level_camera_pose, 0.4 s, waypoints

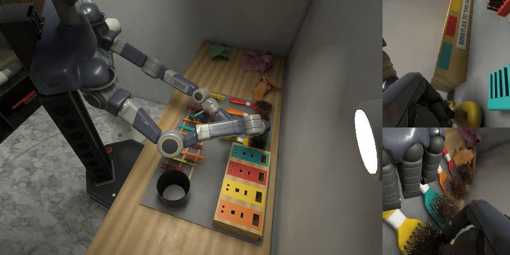R 337 791 589, 36 93 -11, 29 0 96, 0, tips 15 38 125, 24 50 126, 8 50 127, -10 40 65, -21 39 58. L 226 809 618, 67 74 -12, -22 34 91, 0, tips 21 -44 80, 17 -47 124, 6 -44 74, -10 -40 66, -22 -38 60. Base. Camera 850, 3 78 63, 100 -4 0
R584698397536593489529500596000t500500500i500500500m500500500r500500500l500500500 L556702404567574488478534591000t500500500i500500500m500500500r500500500l500500500 B500500500

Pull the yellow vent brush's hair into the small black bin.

R584694397t505539480i494482491m495481488r500500496l501500496 L556703405566574489478534591000i500498500r500500501
